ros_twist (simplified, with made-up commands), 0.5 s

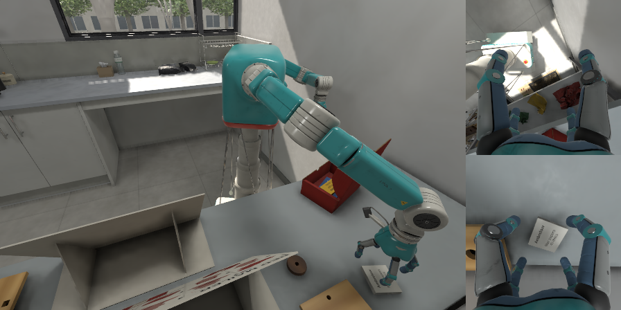R 378 -683 72, -1 1 -100, 96 -27 -1, 92, tips 0 -53 123, 53 0 123, 0 53 123, -53 0 123. L 359 99 114, 0 1 -100, 74 68 1, 126, tips 0 73 123, 73 0 123, 0 -73 123, -73 0 123. Base. Camera 13 -1026 630, -8 82 -57, 99 10 0

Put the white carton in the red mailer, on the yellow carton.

right_twist: {linear: {x: 0.012, y: -0.009, z: -0.005}, angular: {x: 0.00, y: 0.00, z: -0.01}}
right_gripper: {position: 0.092}
right_thumb: {thumb_x: 0.000, thumb_y: 0.000, thumb_z: 0.000}
right_index: {index_x: 0.000, index_y: 0.000, index_z: 0.000}
right_middle: {middle_x: 0.000, middle_y: 0.000, middle_z: 0.000}
right_ring: {ring_x: 0.000, ring_y: 0.000, ring_z: 0.000}
left_twist: {linear: {x: 0.000, y: 0.000, z: 0.000}, angular: {x: 0.00, y: 0.00, z: 0.00}}
left_gripper: {position: 0.126}
left_thumb: {thumb_x: 0.000, thumb_y: 0.000, thumb_z: 0.000}
left_index: {index_x: 0.000, index_y: 0.000, index_z: 0.000}
left_middle: {middle_x: 0.000, middle_y: 0.000, middle_z: 0.000}
left_ring: {ring_x: 0.000, ring_y: 0.000, ring_z: 0.000}
cmd_vel: {linear: {x: 0.000, y: 0.000}, angular: {z: 0.000}}
